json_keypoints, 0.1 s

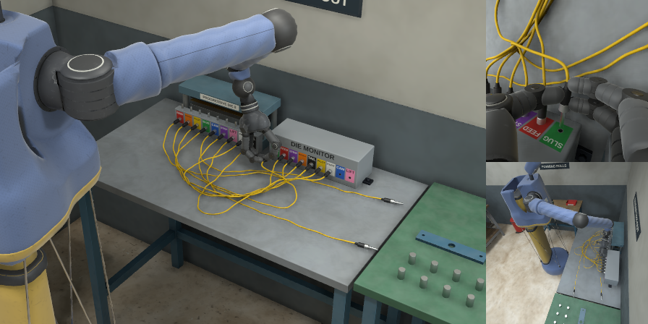R 758 -414 37, -18 -38 -91, 7 91 -40, 4, tips 0 -15 158, 15 10 160, -15 13 161. Base. Camera -1209 -1219 1414, 76 35 -55, 41 -91 0
{"arm": {"points": [779.4, -367.8, 145.6, 757.3, -424.6, 41.6, 758.9, -402.8, 32.0], "thumb": [0.0, -15.0, 158.1], "index": [15.2, 10.0, 160.0], "middle": [-15.2, 12.8, 161.1]}, "base": [0.0, 0.0, 0.000]}

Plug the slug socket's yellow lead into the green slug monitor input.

{"arm": {"points": [786.7, -367.7, 144.4, 762.6, -422.5, 39.9, 764.0, -404.2, 32.0], "thumb": [0.0, -1.9, 150.8], "index": [15.2, -0.8, 153.8], "middle": [-15.2, 0.0, 153.6]}, "base": [0.0, -0.1, -0.001]}
